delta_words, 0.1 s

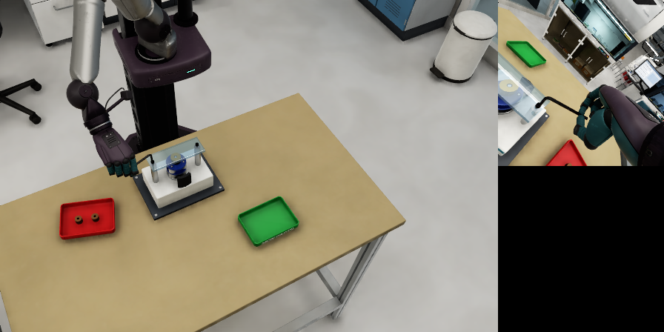R -261 1073 757, 9 98 -18, 64 -19 -74, 0, tips 18 37 105, 20 51 107, 7 45 62, -10 43 56, -22 42 51. Base. Camera 1255, 4 80 60, 100 -5 0

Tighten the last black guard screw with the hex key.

R left 5 down 1 away 5 cw 5t502510495i502488491m500500500r500500500l500500500 B500500500
